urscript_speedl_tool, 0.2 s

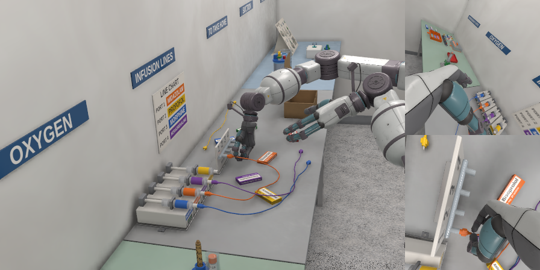R 85 833 1760, -48 53 -70, 33 85 41, 0, tips 24 45 133, 27 70 134, 9 54 86. L 270 527 1349, -67 44 59, 58 -18 79, 119, tips 21 13 152, 30 -130 154, 6 -130 154. Base. Camera 907, -3 38 93, 100 7 0

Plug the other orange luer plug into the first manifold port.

speedl(in_tool([0.000, 0.000, 0.000, 0.00, 0.00, 0.00]), a=5) # right
rq_move(242) # right
set_thumb([0.001, -0.005, -0.001]) # right
set_index([-0.001, 0.007, 0.000]) # right
set_middle([-0.005, 0.002, 0.022]) # right
speedl(in_tool([0.000, 0.000, 0.000, 0.00, 0.00, 0.00]), a=5) # left
rq_move(0) # left
set_thumb([0.000, 0.000, 0.000]) # left
set_index([0.000, 0.000, 0.000]) # left
set_middle([0.000, 0.000, 0.000]) # left
set_base([0.000, 0.000, 0.00])
